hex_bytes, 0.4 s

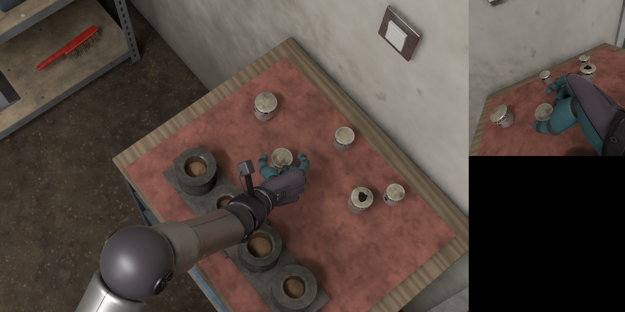R 96 1240 525, -3 59 81, 100 0 4, 41, tips 15 8 125, 16 85 125, 6 44 74, -10 40 66, -21 39 60. Camera 1329, -1 92 39, 100 1 0

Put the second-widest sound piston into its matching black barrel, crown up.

73A7FE93380080080090D800800800800800800800800800800800800800800800
